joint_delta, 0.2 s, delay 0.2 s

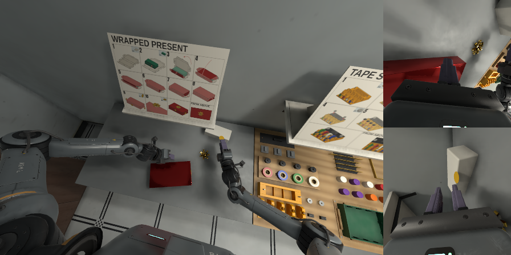R joints 19 37 -85 94 48 -22 -49, 471 -117 111, 90 26 -34, -33 -10 -94, 26. L joints 51 59 -104 113 -23 -18 -42, 322 160 88, 15 -48 -87, 26 -83 50, 0. Torso joints 581. Base. Camera 216 13 890, 37 9 -92, 24 -97 0

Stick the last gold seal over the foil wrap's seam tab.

R481400503308552640545500 L500500500499500500500500 B500500500
